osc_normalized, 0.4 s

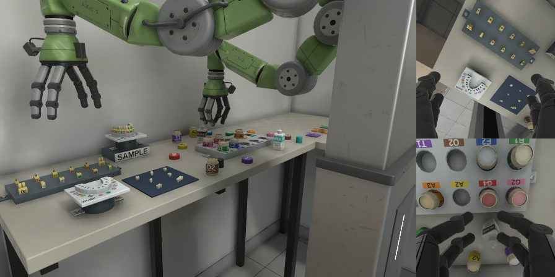R 463 -171 98, 3 0 -100, 1 100 0, 34, tips 18 -25 146, 18 25 147, -18 25 147, -18 -25 147. L 402 352 207, 0 0 -100, 52 -85 0, 126, tips 18 74 147, 18 -74 147, -18 -74 147, -18 74 147. Base. Camera -251 579 304, 68 -69 -26, -71 -71 1

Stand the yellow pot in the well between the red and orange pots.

[0.542, -0.123, 0.042, 0.000, -0.062, 0.001, 0.47, 0.000, 0.000, 0.000, 0.000, 0.000, 0.000, 0.000, 0.000, 0.000, 0.000, 0.000, 0.000, 0.003, 0.000, -0.001, 0.000, 0.000, 0.000, -1.00, 0.000, 0.000, 0.000, 0.000, 0.000, 0.000, 0.000, 0.000, 0.000, 0.000, 0.000, 0.000, 0.000, 0.000, 0.000]
